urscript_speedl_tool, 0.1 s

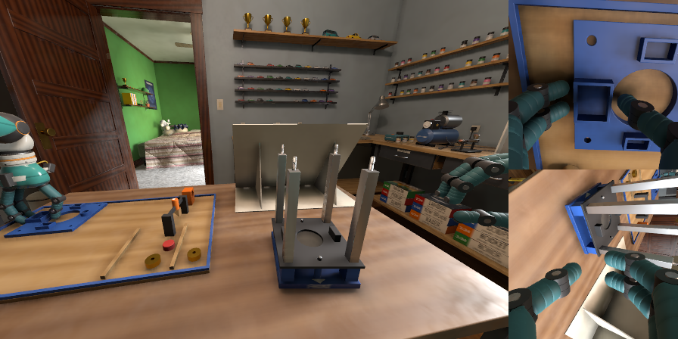R 312 126 229, -75 59 30, -55 -81 22, 22, tips 0 -20 146, 12 19 146, -12 19 146. L -590 260 410, 0 100 0, 99 0 17, 46, tips 0 32 145, 12 -31 147, -12 -31 147. Base. Head 19 17. Camera 285, 0 30 96, 100 0 0

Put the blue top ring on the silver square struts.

speedl(in_tool([0.000, 0.000, 0.000, 0.00, 0.00, 0.00]), a=5) # right
rq_move(211) # right
set_thumb([0.000, 0.000, 0.000]) # right
set_index([0.000, 0.000, 0.000]) # right
set_middle([0.000, 0.000, 0.000]) # right
speedl(in_tool([0.000, 0.000, 0.000, 0.00, 0.00, 0.00]), a=5) # left
rq_move(181) # left
set_thumb([0.000, 0.000, 0.000]) # left
set_index([0.000, 0.000, 0.000]) # left
set_middle([0.000, 0.000, 0.000]) # left
set_base([0.000, 0.000, 0.00])
set_head([0.00, 0.00])
